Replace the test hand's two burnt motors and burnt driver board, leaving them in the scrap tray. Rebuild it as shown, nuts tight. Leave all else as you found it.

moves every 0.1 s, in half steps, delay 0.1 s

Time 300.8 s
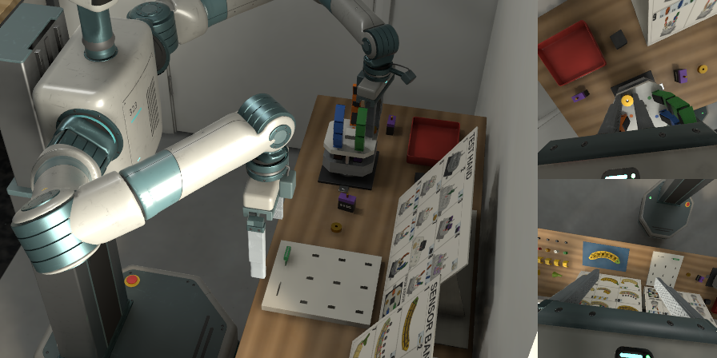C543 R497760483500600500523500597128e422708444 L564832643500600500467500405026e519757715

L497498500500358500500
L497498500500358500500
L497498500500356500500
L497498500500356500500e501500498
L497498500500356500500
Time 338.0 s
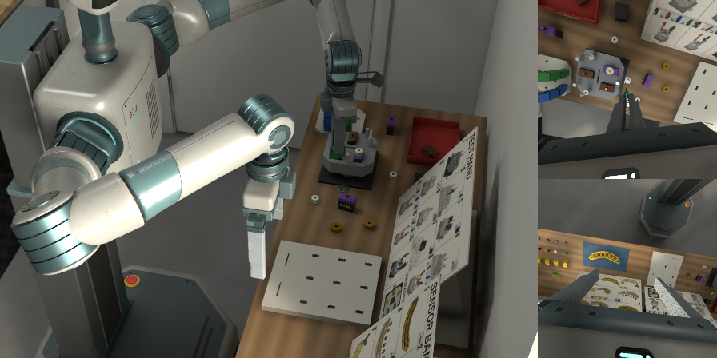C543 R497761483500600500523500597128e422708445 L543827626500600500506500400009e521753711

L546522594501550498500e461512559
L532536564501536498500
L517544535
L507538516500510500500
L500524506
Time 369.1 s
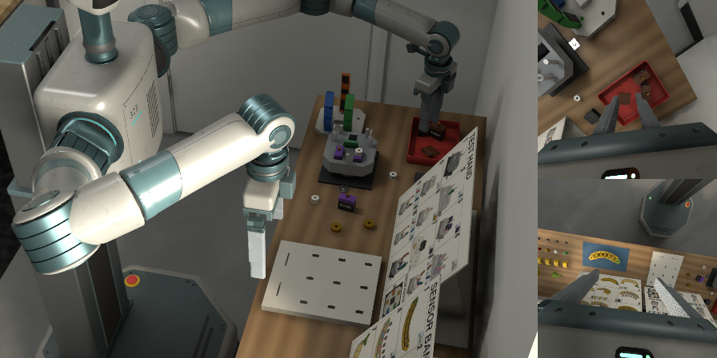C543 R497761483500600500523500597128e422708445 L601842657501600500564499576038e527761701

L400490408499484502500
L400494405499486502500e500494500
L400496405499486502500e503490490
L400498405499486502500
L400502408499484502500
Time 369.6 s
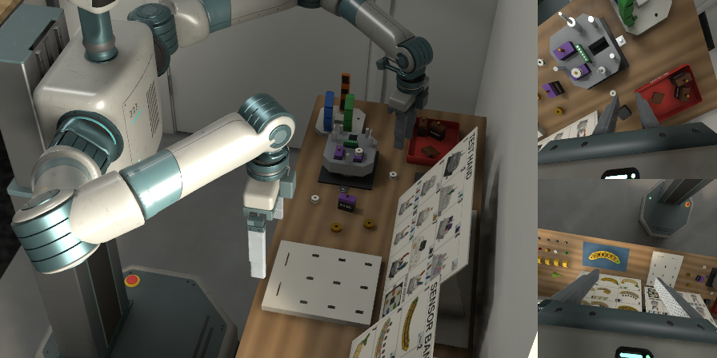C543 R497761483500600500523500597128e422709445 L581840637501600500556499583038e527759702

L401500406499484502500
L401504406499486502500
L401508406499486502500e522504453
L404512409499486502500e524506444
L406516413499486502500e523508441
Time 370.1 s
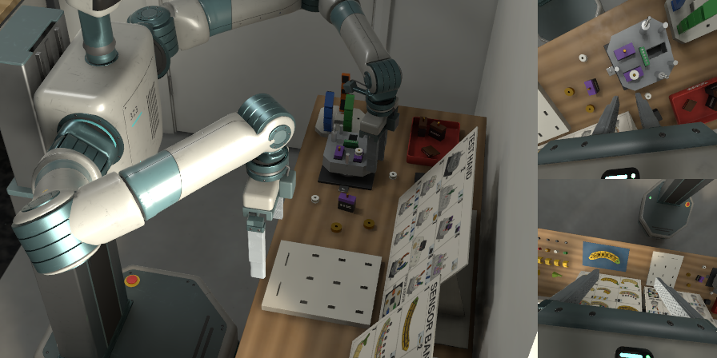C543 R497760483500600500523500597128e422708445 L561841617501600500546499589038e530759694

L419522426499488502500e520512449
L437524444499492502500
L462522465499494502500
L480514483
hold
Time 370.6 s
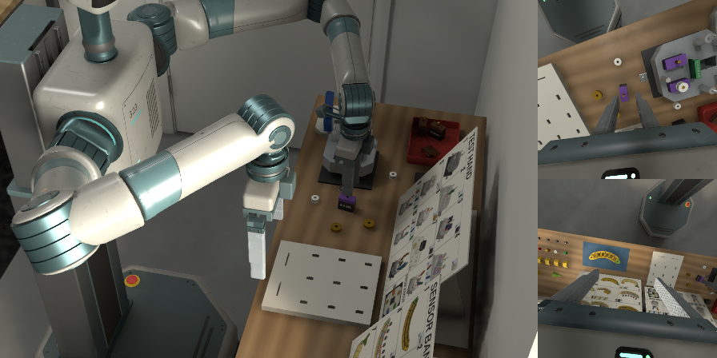C543 R497761483500600500523500597128e422708445 L547846604501600500540499592038e534761686

hold
hold
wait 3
L499500504
hold
hold
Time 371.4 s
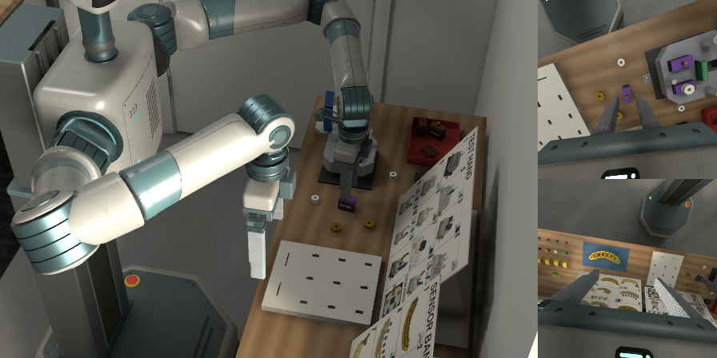C543 R497761483500600500523500597128e422708445 L547846604500600500540500592038e534761686

L499498502
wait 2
L497508500
L497518500
L497532500
L499536502
L499532502
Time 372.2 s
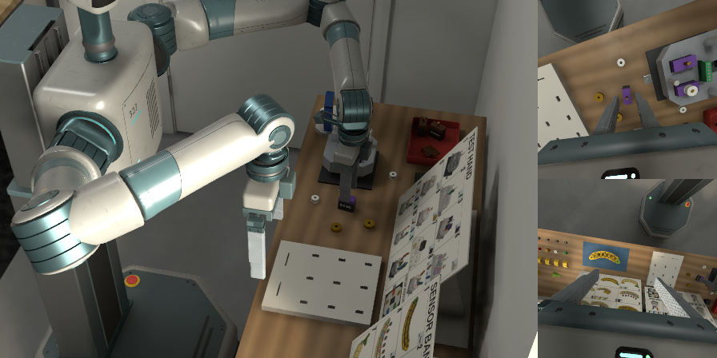C543 R497761483500600500523500597128e422708445 L547850604500600500540500592038e534764686

L499522502
L497512500
hold
L499500502
hold
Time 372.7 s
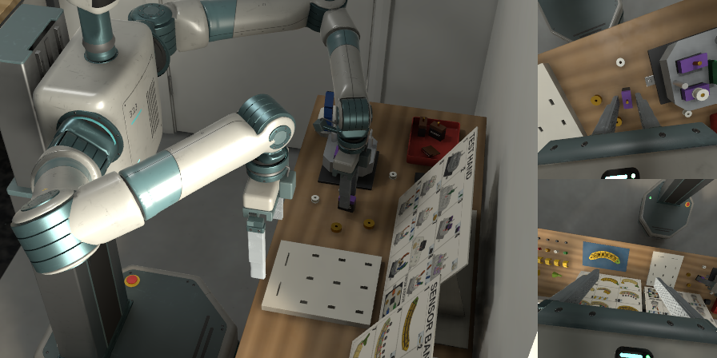C543 R497761483500600500523500597128e422708445 L547854604500600500540500592038e534766685

hold
L499498502500500500462
hold
hold
hold
L497486503
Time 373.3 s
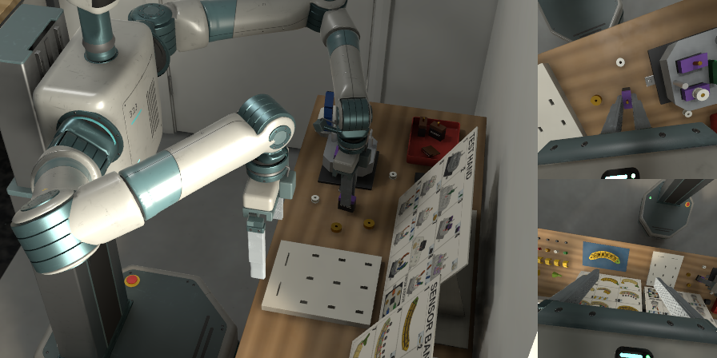C543 R497761483500600500523500597128e422708445 L547854604500600500540500592019e534766685

L498462506500502500500
L497430513500510500500
L494404526500522500500e491442526
L491392545500538500500
L490392565500554500500
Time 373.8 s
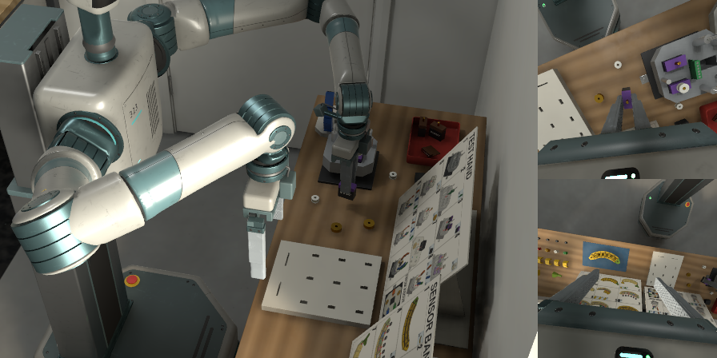C543 R497761483500600500523500597128e422709445 L546840607501600500549500587019e532758690

L496402583502568501500
L504418598502582501500
L515436609502592501500
L524454617502600501500e448486589
L530476620502604501500e445498590
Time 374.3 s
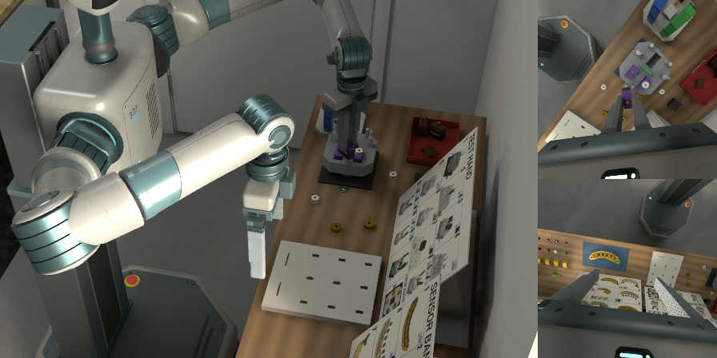C543 R497761483500600500523500597128e422709445 L548824627500600500589500545019e523751709

L532498617500602500500e447512581
L527522604500592500500e453520568
L521544586501578498500
L514556564501556498500
L508560541501536498500
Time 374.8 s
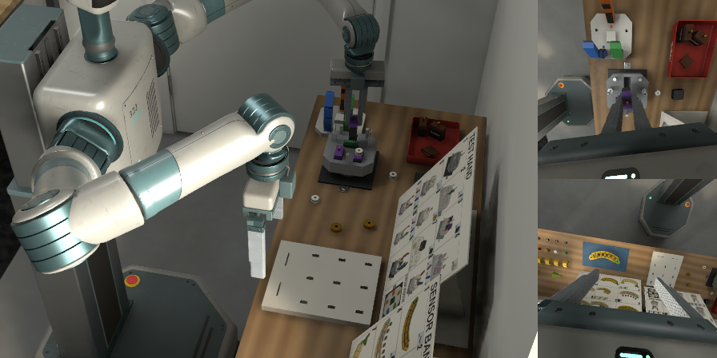C543 R497761483500600500523500597128e422708445 L553829648500600500599500484019e513754723

L503548521
L499528507
hold
hold
hold
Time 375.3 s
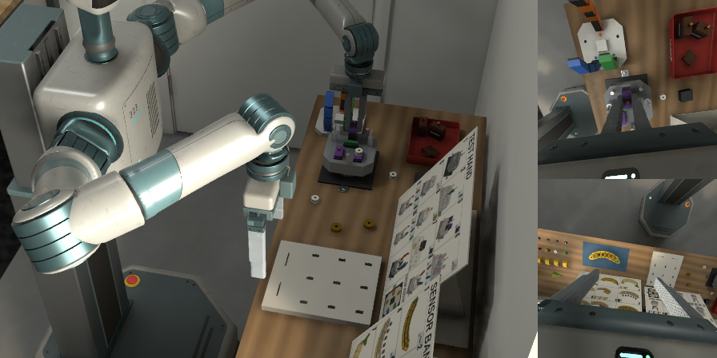C543 R497761483500600500523500597128e422708445 L553835650500600500597500476019e512757724

hold
hold
hold
L498498499
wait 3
L499500502
L499504502
L499510502
L499516502
L497522500
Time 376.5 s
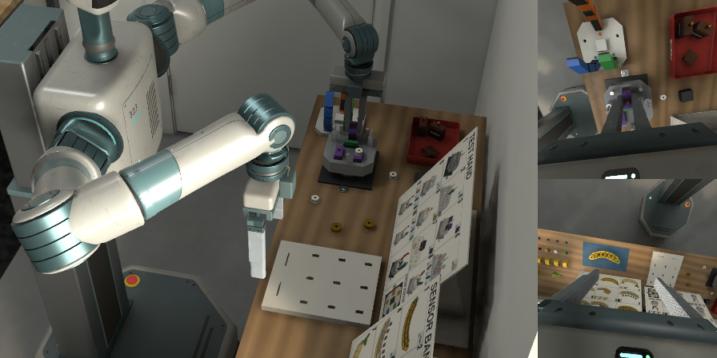C543 R497761483500600500523500597128e422708445 L554836650500600500597500476019e512758724

L497526500
L499532502
L499532502
L499526502
L499516502
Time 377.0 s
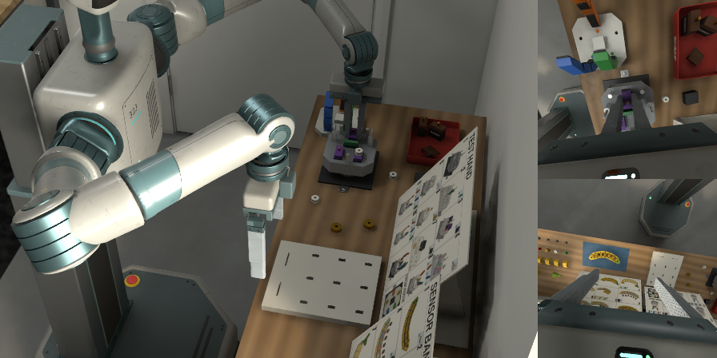C543 R497761483500600500523500597128e422708445 L554843650500600500597500476019e512761723

hold
L499502502
hold
hold
L499502502500500500511
hold
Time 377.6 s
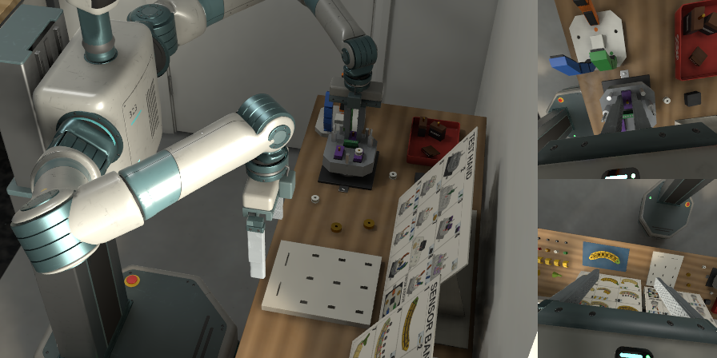C543 R497761483500600500523500597128e422708445 L554844650500600500597500476019e512762723

hold
hold
L499488502
L499466502
L497440497500494500500
L492418491500484500500e502460494
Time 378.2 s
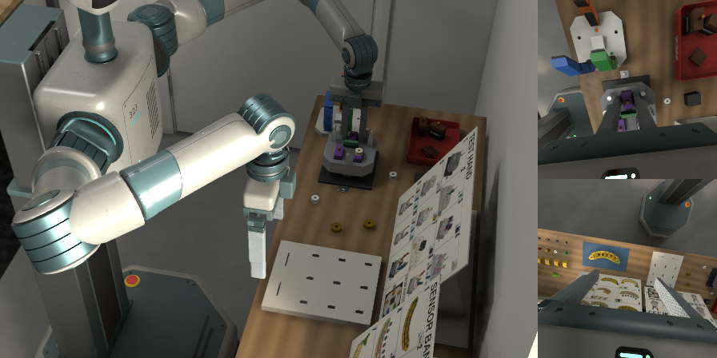C543 R497761483500600500523500597128e422708445 L554841650500600500597500476030e512760724

L481418479500462500500
L473430464500434500500
L465454455500408500500
L460478445500394500500
L458496441500386500500
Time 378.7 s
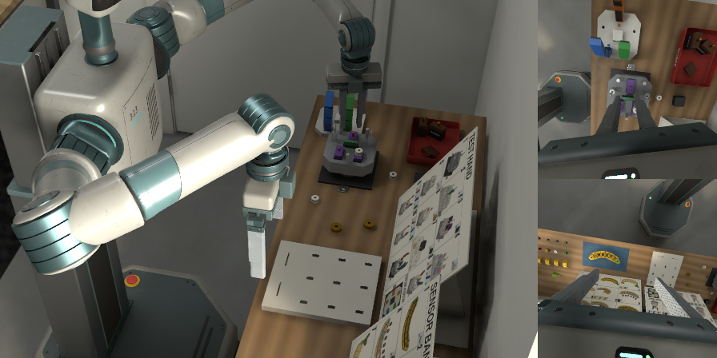C543 R497760483500600500523500597128e422709445 L549828644500600500599500517030e514754721

L457510440499382502500e531498461
L457520440499382502500e533502455
L457528440499380502500e533506455
L454536440499382502500e533514452
L455542441500380500500e534518448
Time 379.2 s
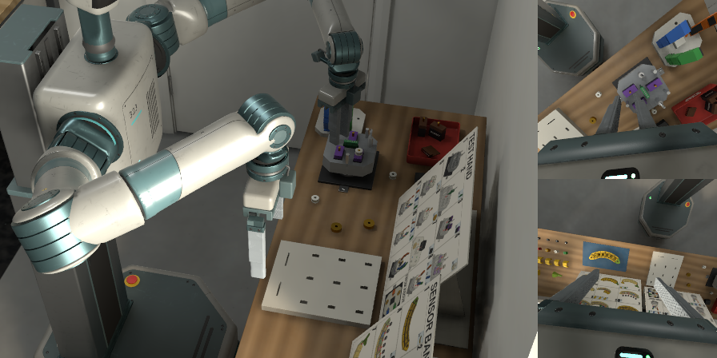C543 R497761483500600500523500597128e422708445 L541831631500600500552500585030e521754712

L455548441500382500500e534524445
L457554440498382499500e533532442
L457562440497382500500e532542443
L458572441497384500500e529548444
L460580445497390500500e525562445
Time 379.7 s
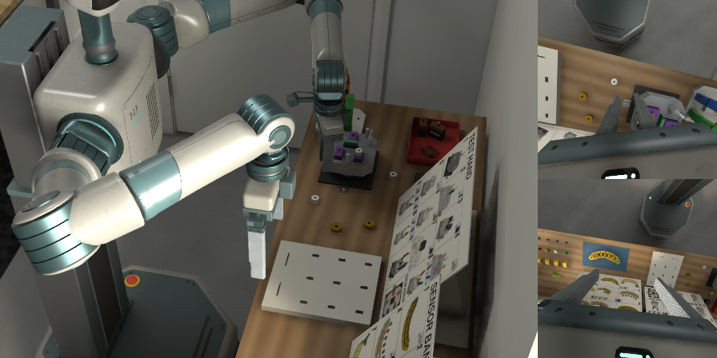C543 R497760483500600500523500597128e422708445 L532842618500600501470499595030e528761700

L468578460498416499500e519558453
L478564473498444499500
L488542487
L494520495497488500500
hold
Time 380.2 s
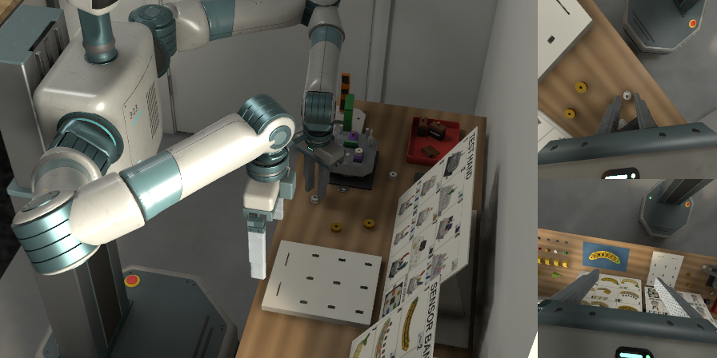C543 R497761483500600500523500597128e422708445 L527856611500600500429500570030e530770694

L499500502500498500500
hold
hold
hold
hold
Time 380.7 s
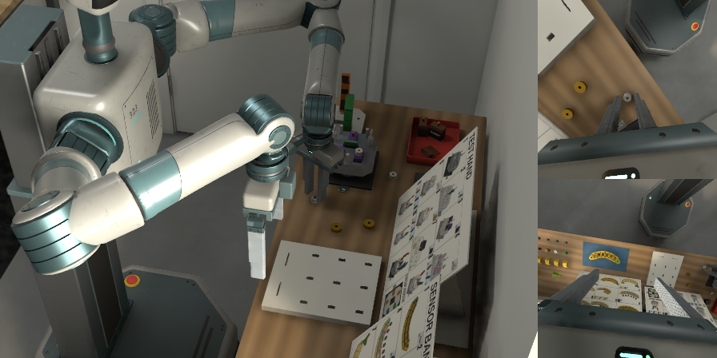C543 R497761483500600500523500597128e422708445 L527857611500600500428500569030e530770694

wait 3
L499506504
L499514504
L499518504
L499516502
L499514502
L500512500
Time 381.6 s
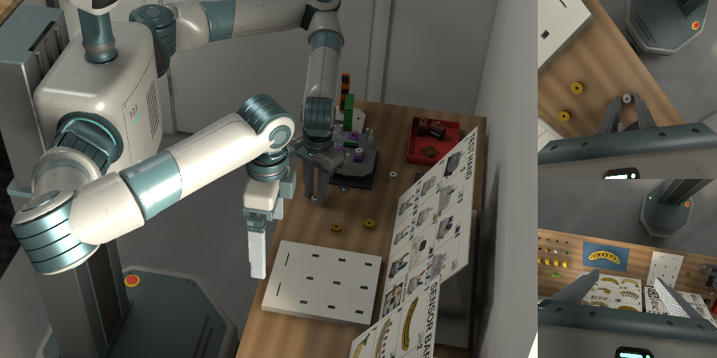C543 R497761483500600500523500597128e422708445 L527860611500600500428500569030e530772694

L499508502
hold
hold
hold
L499498502500500500470
hold
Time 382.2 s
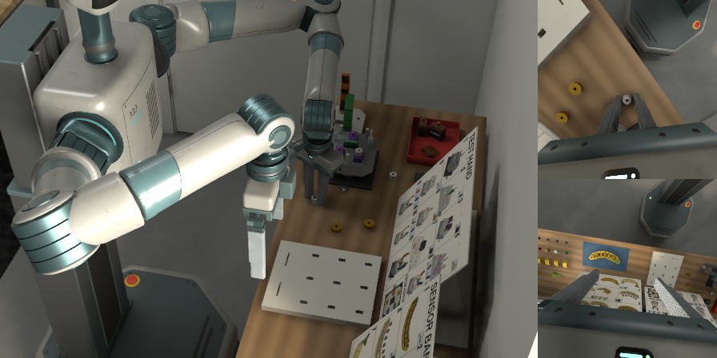C543 R497761483500600500523500597128e422708445 L527861612500600500428500569030e530773694

hold
hold
L499494502
L499472502
L502446504
L510414513500496500500
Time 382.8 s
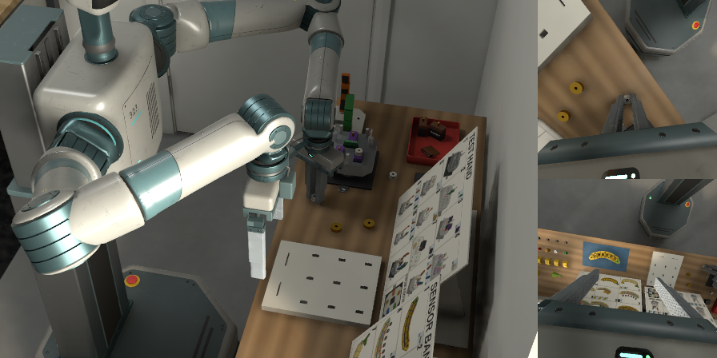C543 R497761483500600500523500597128e422708445 L528857612500600500428500569018e530771694

L516396527500490500500e490434533
L533392544500482500500
L546402560500476500500
L563422574500468500500
L575442585500464500500
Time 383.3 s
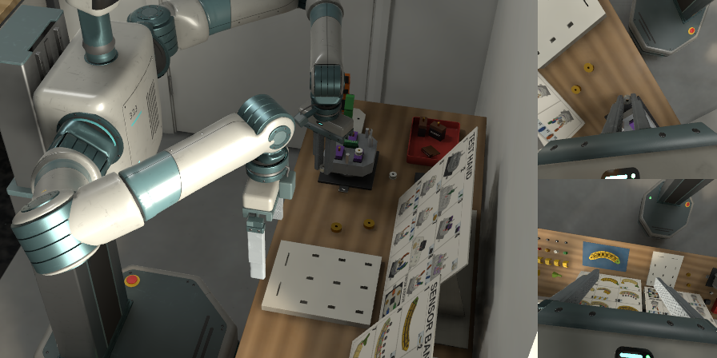C543 R497761483500600500523500597128e422709445 L535837621500600500419500559018e525759705

L580464594500460500500
L578482600500460500500
L568498605500460500500e456502565
L556510605501462498500e457504560
L539516590501470498500e464502546
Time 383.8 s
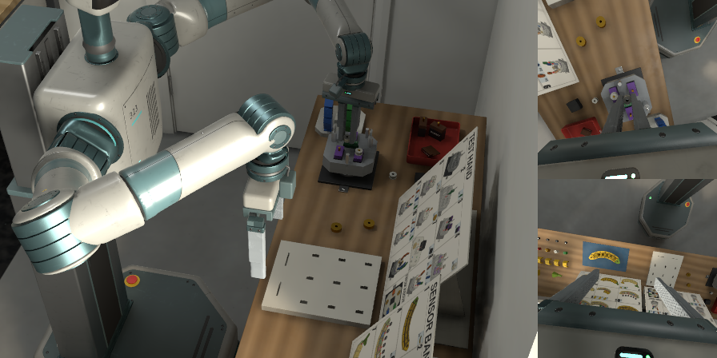C543 R497760483500600500523500597128e422708445 L550834641499600499406500534018e516758719

L523518569501478498500e472510536
L510514540501486498500e483508520
hold
hold
hold
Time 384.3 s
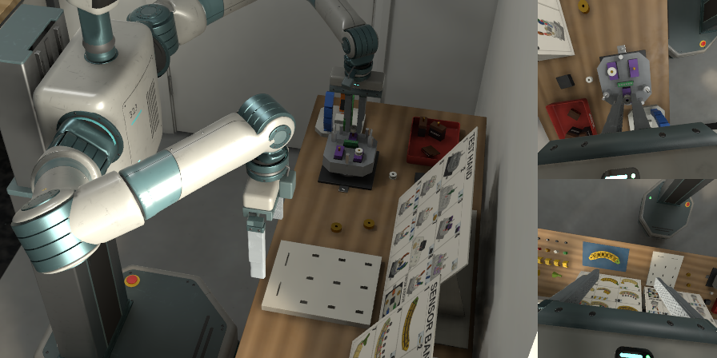C543 R497761483500600500523500597128e422709445 L554836650500600500403500524018e512758724

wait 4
L498498499
hold
hold
hold
L497502500
L497504500
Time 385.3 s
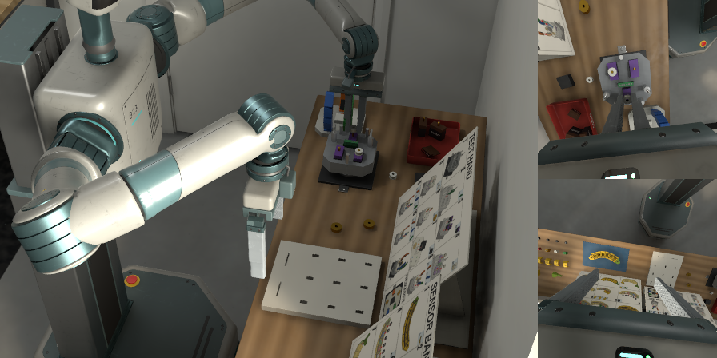C543 R497761483500600500523500597128e422709445 L554836650500600500403500524018e512758724

L498508499
L498512499
L498518499
L497520500
L496522502
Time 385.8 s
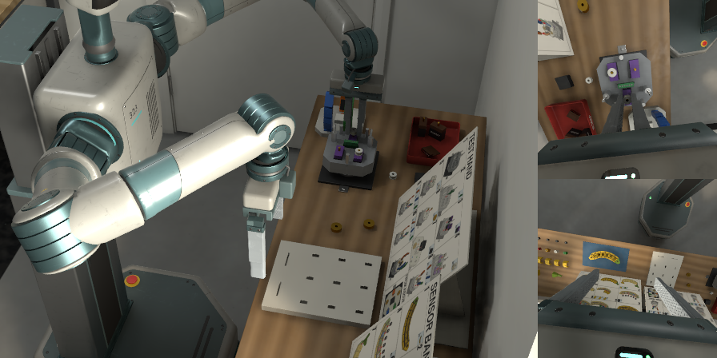C543 R497760483500600500523500597128e422709445 L554838650501600500403501524018e512759723

L497524500
hold
hold
hold
hold
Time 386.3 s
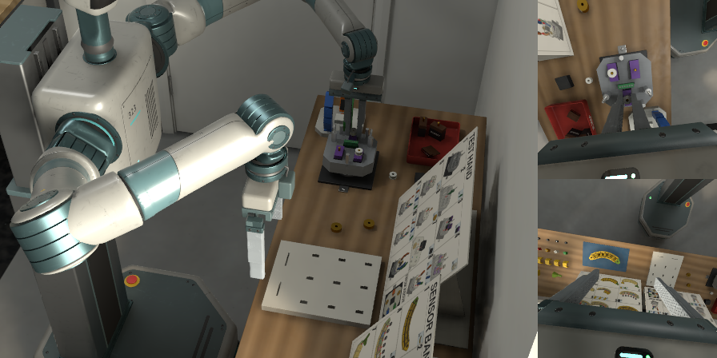C543 R497761483500600500523500597128e423709445 L554839649501600500403501524018e513760723

L497510503
L497498503
L496492505
L497488503
L497488503
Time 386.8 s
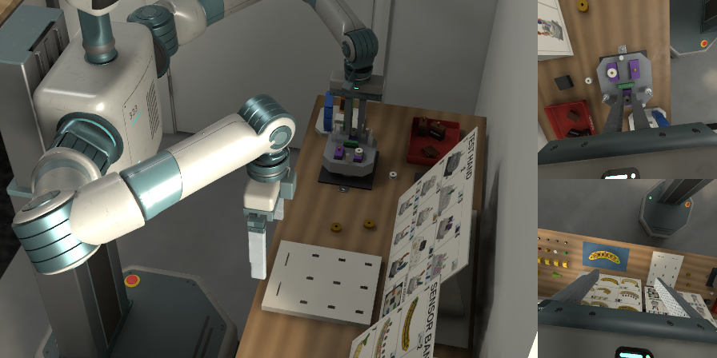C543 R497761483500600500523500597128e422709445 L554838650500600500403500524018e512760724

hold
hold
hold
hold
hold
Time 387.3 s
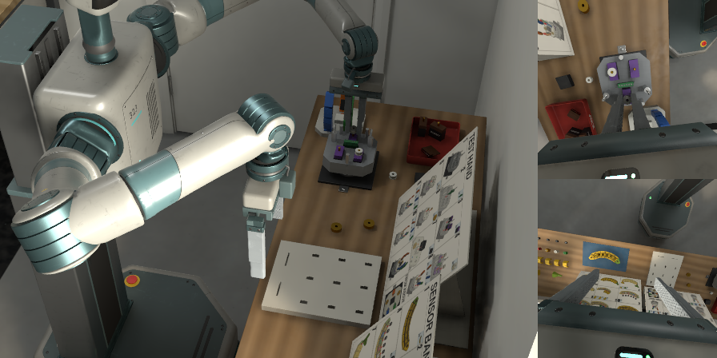C543 R497761483500600500523500597128e422709445 L554837650500600500403500524018e512759724

L497500500
L497504500
L497510500
L499516502
L499518502
L499516502
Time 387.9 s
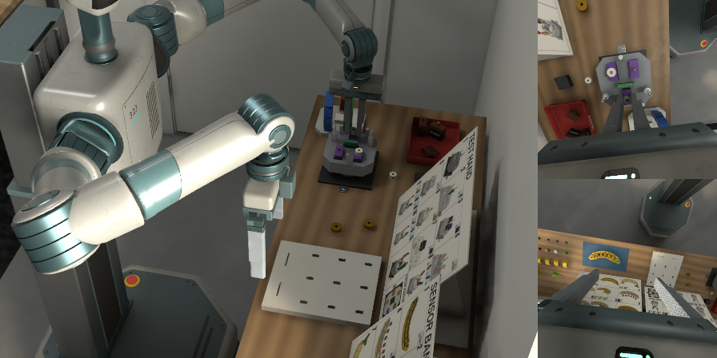C543 R497761483500600500523500597128e422709445 L554839650500600500403500524018e512760724

L497512500
hold
hold
hold
L497504500500500500512
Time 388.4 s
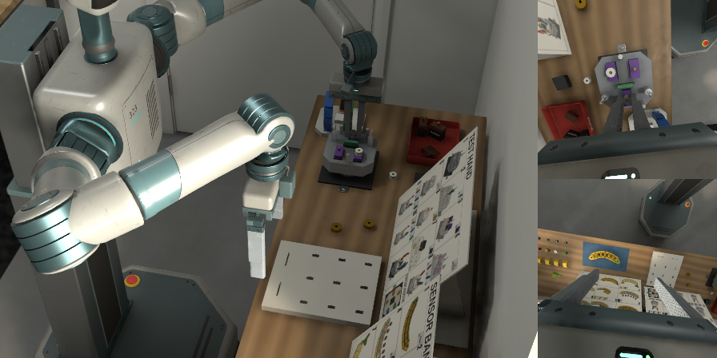C543 R497761483500600500523500597128e422709445 L554841650501600500403501524018e512761724

hold
hold
hold
L500484500
L500458500
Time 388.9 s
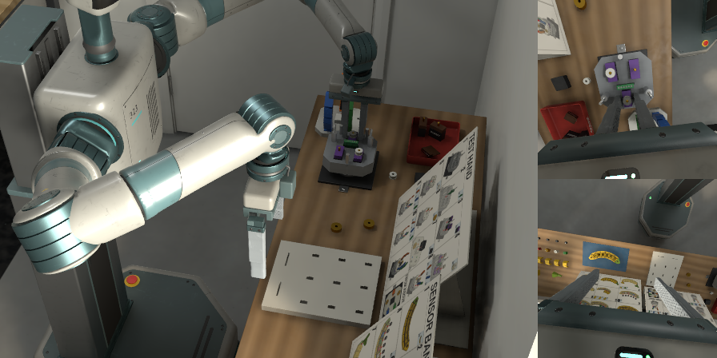C543 R497761483500600500523500597128e422709445 L553841650500600500403500524030e512761724

L502434491
L505420478e515460479
L515428460e528466464
L529448444e541474446
L547480432e551490430
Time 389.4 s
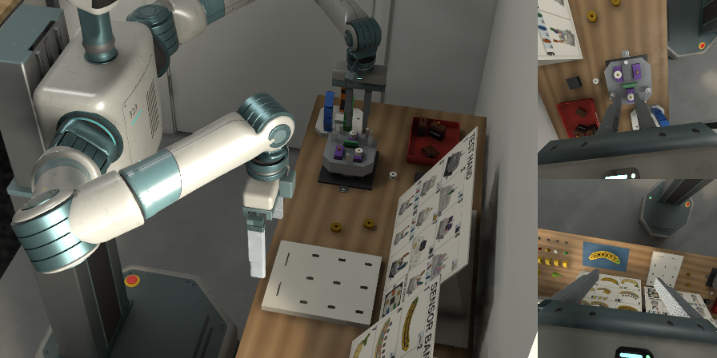C543 R497760483500600500523500597128e422708445 L556828645501600500403501524030e515755719

L565512429e557502417
L577544437
L585572452
L580596468
L570612483
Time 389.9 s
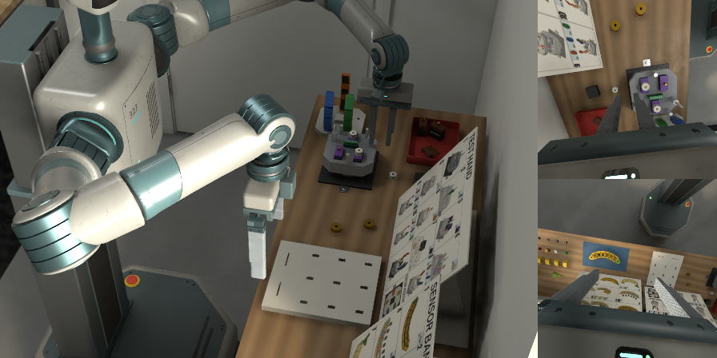C543 R497761483500600500523500597128e422708445 L572837632499600500403499524030e526759703

L549612494
L530598499e513550469
L514570502e506530484
L504540501e503518490
hold
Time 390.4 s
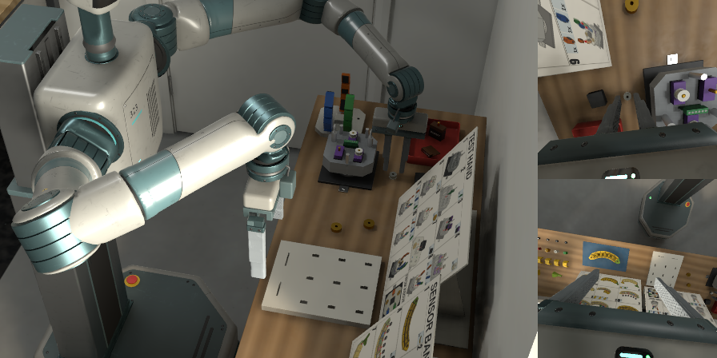C543 R497761483500600500523500597128e422708445 L579855631500600500403500524030e529768698

hold
L497500503500500500500
hold
hold
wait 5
L499508502
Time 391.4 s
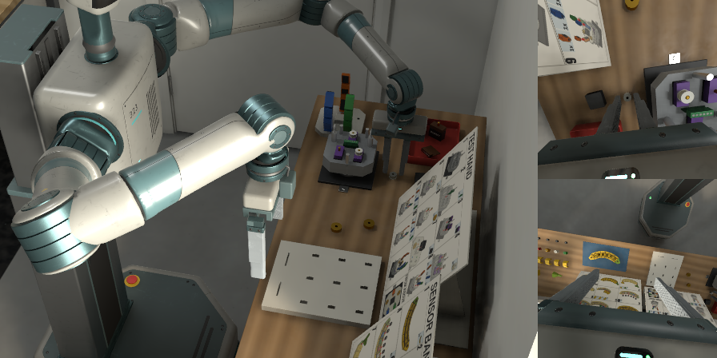C543 R497761483500600500523500597128e422708445 L579856631500600500403500524030e529768698

L497516503
L497518503
L499514502
L499512502
L497512500
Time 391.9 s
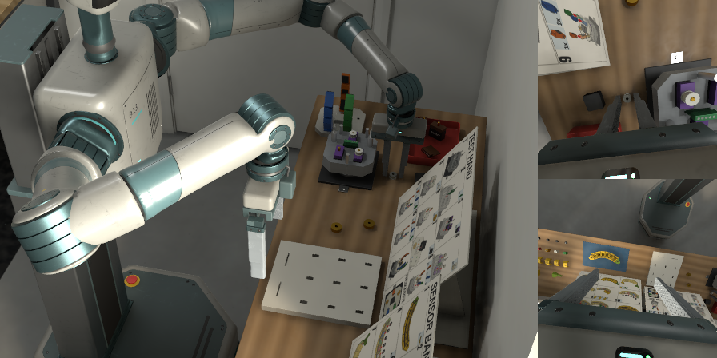C543 R497761483500600500523500597128e422708445 L579859632500600500403500524030e529770698

L497508500
hold
hold
hold
L499498502500500500470
hold
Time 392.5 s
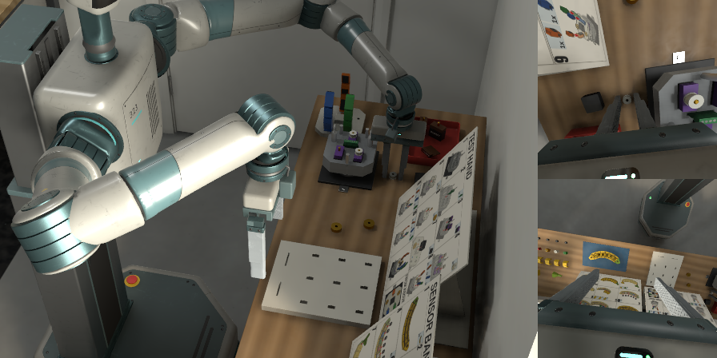C543 R497761483500600500523500597128e422708445 L579861632500600500403500524028e529771697

hold
hold
L497486500
L497460500
L492428501
Re506500502 L482400503e496450517
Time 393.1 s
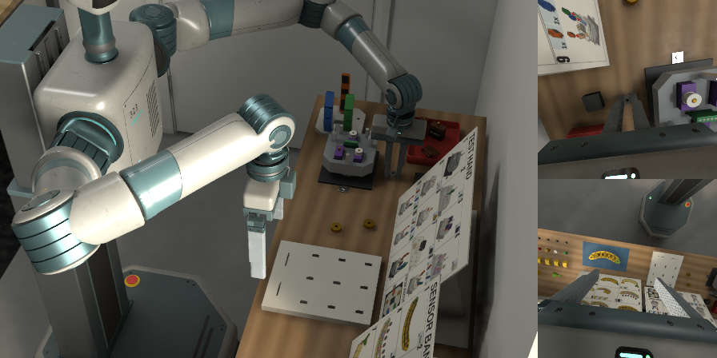C543 R497761483500600500523500597128e422708445 L579857632500600500403500524018e528768698

L466386506e491444526
Re504500501 L448384509e486442532
L427396512e477448543
L409416515
L392440516
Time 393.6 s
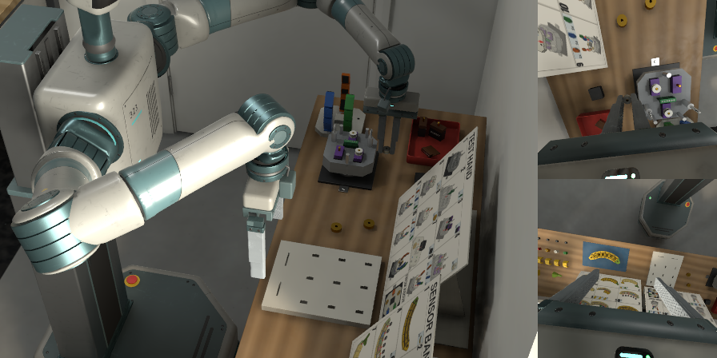C543 R497761483500600500523500597128e422708445 L570835633501600500403501524018e524757707

L381466517
L384492517
L399514514
L427528512
L457536508e492512512
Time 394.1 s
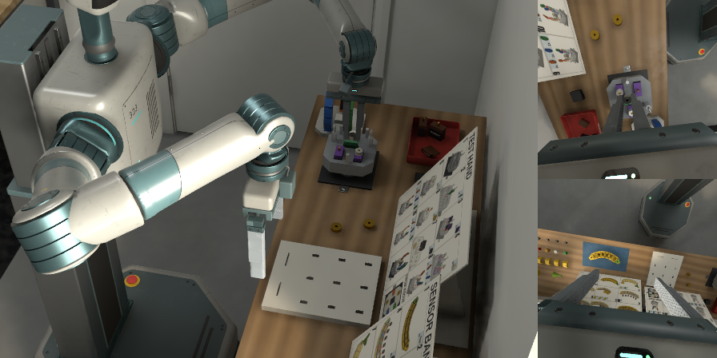C543 R497760483500600500523500597128e422708445 L547831636501600500403501524018e518757716

L479532503
L492520501
hold
L497502500
hold
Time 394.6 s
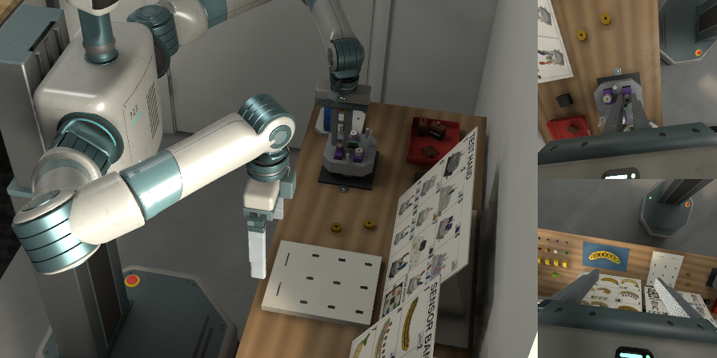C543 R497761483500600500523500597128e422709445 L544836636500600500403500524018e518758717

hold
L498502499
L497504497
L497504497
L497506497
L497508500
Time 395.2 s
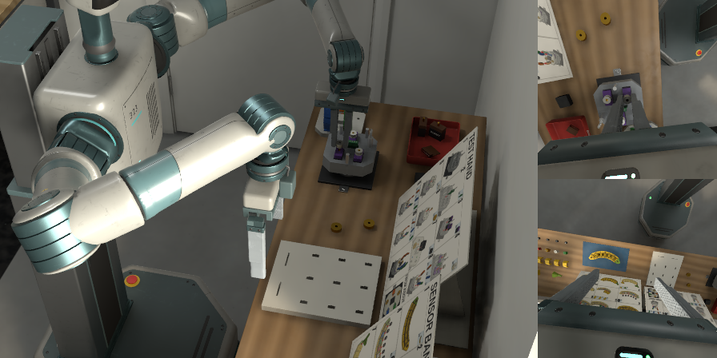C543 R497761483500600500523500597128e422709445 L544837636500600500403500524018e518758716

L497512500
L499514502
L499514502
L499512502
L499510502
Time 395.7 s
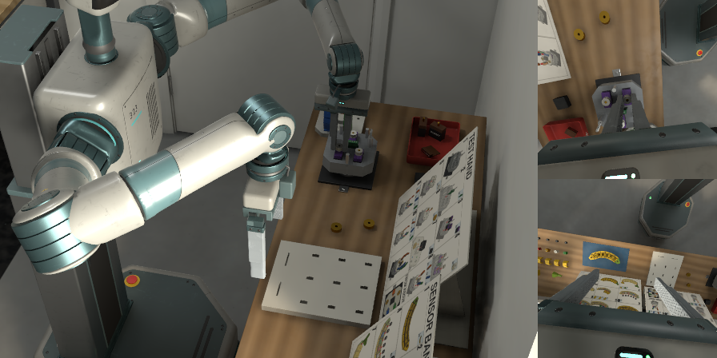C543 R497761483500600500523500597128e422709445 L543840636500600500403500524018e518760716

hold
hold
hold
L497502500500500500526
hold
hold
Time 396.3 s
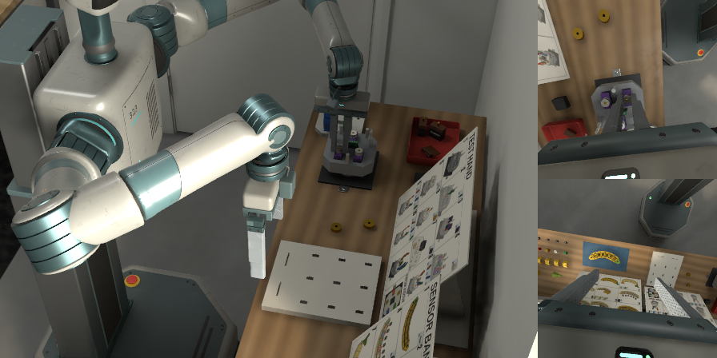C543 R497761483500600500523500597128e422709445 L543841636500600500403500524039e518760716

hold
L499484502
L499462502
L501438511
L501424527
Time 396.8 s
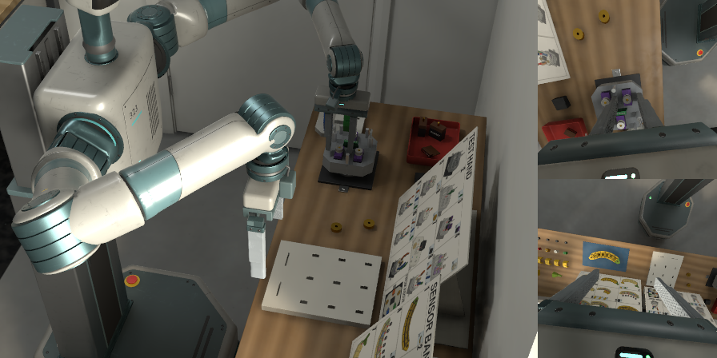C543 R497761483500600500523500597128e422709445 L543838636500600500403500524044e518758717

L503422552
L507430582
L512444604e438482570
L513460621e428490576
L514476629e424500574
